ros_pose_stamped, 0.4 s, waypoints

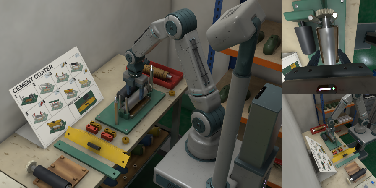R 490 -95 91, 0 0 -100, -100 -4 0, 61. Base. Camera -352 1030 1208, 46 -64 -62, -81 -59 1
pose: {position: {x: 0.4897, y: -0.0949, z: 0.0908}, orientation: {x: -0.722, y: 0.692, z: 0.001, w: 0.002}}
gripper: {position: 0.0606}
base: {forward: 0.0000, left: 0.0000, turn_left: 0.000}

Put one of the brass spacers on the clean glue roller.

pose: {position: {x: 0.4849, y: -0.0434, z: 0.1574}, orientation: {x: -0.722, y: 0.692, z: 0.001, w: -0.002}}
base: {forward: -0.0001, left: 0.0000, turn_left: 0.000}
